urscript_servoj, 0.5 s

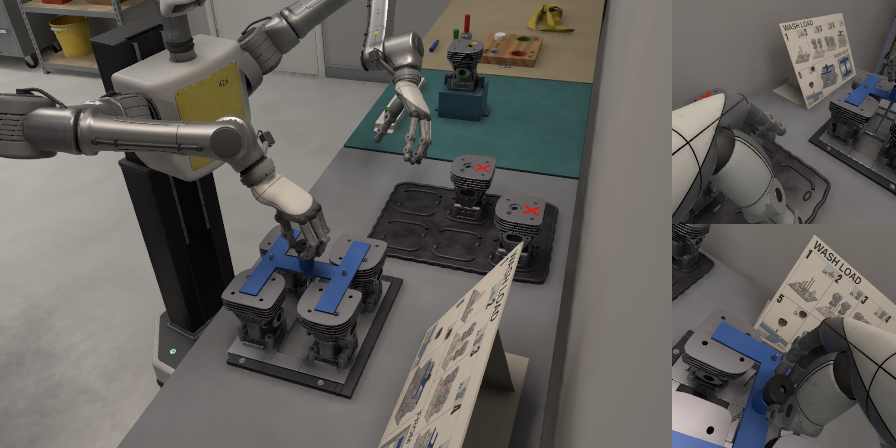R joints 118 83 -111 105 -89 51 -138, 613 -295 194, 0 -1 -100, 100 7 0, 32, tips 15 30 135, 25 79 136, 7 78 136, -11 70 131. L joints 117 72 -114 126 89 -16 72, 591 81 203, -20 -54 -82, -94 35 -1, 104, tips 9 10 133, 24 -110 136, 6 -112 136, -11 -112 132. Torso joints 625. Base. Camera 1187 -965 885, -48 65 -59, 83 55 -6
servoj([2.0518, 1.4543, -1.9418, 1.8251, -1.5545, 0.8913, -2.4098]) # right
rq_move(176) # right
set_thumb([0.015, 0.030, 0.135]) # right
set_index([0.025, 0.079, 0.136]) # right
set_middle([0.007, 0.078, 0.136]) # right
set_ring([-0.011, 0.070, 0.131]) # right
servoj([2.0441, 1.2539, -1.9918, 2.1932, 1.5607, -0.2785, 1.2647]) # left
rq_move(0) # left
set_thumb([0.009, 0.010, 0.133]) # left
set_index([0.024, -0.110, 0.136]) # left
set_middle([0.006, -0.112, 0.136]) # left
set_ring([-0.011, -0.112, 0.132]) # left
set_torso([0.625])
set_base([0.000, 0.000, 0.0000])

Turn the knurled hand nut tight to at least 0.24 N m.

servoj([2.1372, 1.2871, -1.9879, 1.8260, -1.7029, 1.2291, -1.6631]) # right
rq_move(222) # right
set_thumb([0.017, 0.053, 0.127]) # right
set_index([0.024, 0.064, 0.132]) # right
set_middle([0.006, 0.069, 0.133]) # right
set_ring([-0.011, 0.071, 0.131]) # right
servoj([2.0440, 1.2530, -1.9915, 2.1920, 1.5634, -0.2787, 1.2624]) # left
set_thumb([0.008, 0.011, 0.133]) # left
set_index([0.024, -0.112, 0.135]) # left
set_middle([0.006, -0.111, 0.136]) # left
set_base([0.000, 0.000, 0.0002])
